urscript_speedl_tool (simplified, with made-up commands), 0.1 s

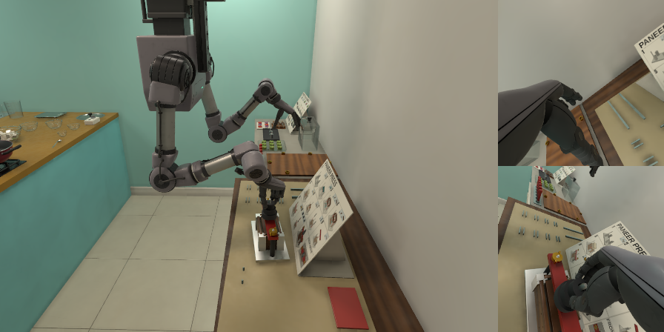R 78 601 986, 2 100 1, 66 -2 75, 29, tips 15 24 124, 22 68 125, 5 68 125, -12 43 56, -28 40 50. L 186 452 1463, 0 100 0, -100 0 5, 96, tips 15 12 123, 26 -105 124, 5 -106 125, -16 -106 122, -40 -102 103. Base. Camera 788, 0 41 91, 100 0 0

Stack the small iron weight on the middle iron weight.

right: speedl(in_tool([0.000, 0.000, 0.000, 0.00, 0.00, 0.00]), a=5)
right: rq_move(218)
right: set_thumb([-0.019, -0.137, 0.040])
right: set_index([0.010, 0.061, 0.018])
right: set_middle([0.000, 0.056, 0.020])
right: set_ring([0.000, 0.000, 0.000])
right: set_little([0.000, 0.000, 0.000])
left: speedl(in_tool([0.000, 0.000, 0.000, 0.00, 0.00, 0.00]), a=5)
left: rq_move(0)
left: set_thumb([0.000, 0.000, 0.000])
left: set_index([0.000, 0.000, 0.000])
left: set_middle([0.000, 0.000, 0.000])
left: set_ring([0.000, 0.000, 0.000])
left: set_little([0.000, 0.000, 0.000])
set_base([0.000, 0.000, 0.00])
